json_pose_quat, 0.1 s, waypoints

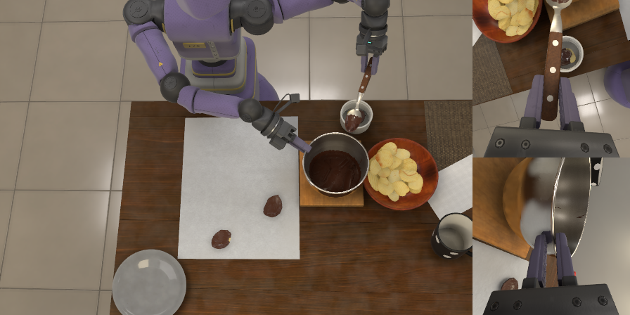R 445 296 121, 42 80 -43, 20 38 90, 10. L 264 460 223, 54 -2 -84, -40 -88 -24, 17. Camera 1113 272 1762, -36 -9 -93, -4 100 -8
{"right": {"position": [0.445, 0.296, 0.121], "rotation": [0.127, 0.203, 0.821, 0.519], "gripper": 0.010}, "left": {"position": [0.264, 0.460, 0.223], "rotation": [0.058, -0.930, 0.233, -0.278], "gripper": 0.017}}

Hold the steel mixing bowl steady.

{"right": {"position": [0.446, 0.296, 0.118], "rotation": [0.123, 0.208, 0.821, 0.517], "gripper": 0.009}, "left": {"position": [0.325, 0.416, 0.222], "rotation": [0.013, -0.956, 0.108, -0.271], "gripper": 0.000}}
